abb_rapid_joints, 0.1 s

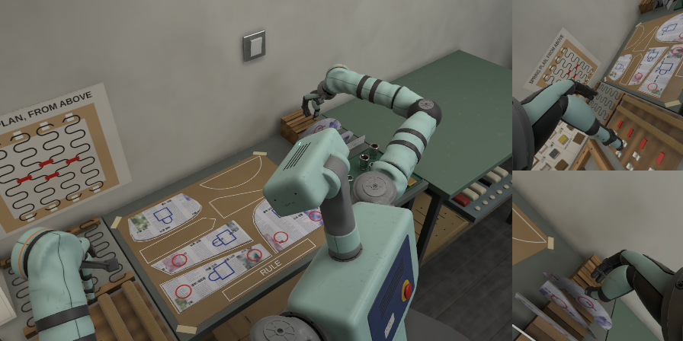R joints 110 122 -95 94 114 -65 34, 475 -595 959, -1 2 -100, 95 -32 -2, 18, tips 12 24 105, 18 55 105, 4 55 105. L joints 104 102 -45 100 154 -106 29, 465 328 1142, 0 0 -100, -77 64 0, 81, tips 13 10 103, 18 -89 104, 3 -90 105. Torso joints 130. Base. Camera -69 554 1800, 43 -63 -65, -84 -54 -3
T_ROB_R: MoveAbsJ [109.9,121.7,-95.0,94.2,114.0,-65.2,34.2], vmax, fine, tool0;
T_ROB_R: g_MoveTo 17.8;
T_ROB_R: Set_thumb [12.2,24.5,104.7];
T_ROB_R: Set_index [17.9,54.7,105.1];
T_ROB_R: Set_middle [3.7,55.0,105.4];
T_ROB_L: MoveAbsJ [104.1,101.9,-45.3,99.6,153.6,-105.7,28.9], vmax, fine, tool0;
T_ROB_L: g_MoveTo 80.6;
T_ROB_L: Set_thumb [12.7,10.3,103.3];
T_ROB_L: Set_index [17.8,-89.1,104.2];
T_ROB_L: Set_middle [3.4,-89.6,105.2];
Set_torso [129.8];
Set_base [0.0,0.0,0.0];

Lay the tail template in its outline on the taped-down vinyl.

T_ROB_R: MoveAbsJ [108.8,122.6,-97.8,91.0,113.4,-60.3,29.8], vmax, fine, tool0;
T_ROB_R: g_MoveTo 17.4;
T_ROB_R: Set_thumb [12.2,24.3,104.7];
T_ROB_R: Set_index [17.8,54.2,105.1];
T_ROB_L: MoveAbsJ [104.1,101.9,-45.3,99.6,153.6,-105.6,28.8], vmax, fine, tool0;
Set_base [0.1,0.1,0.0];
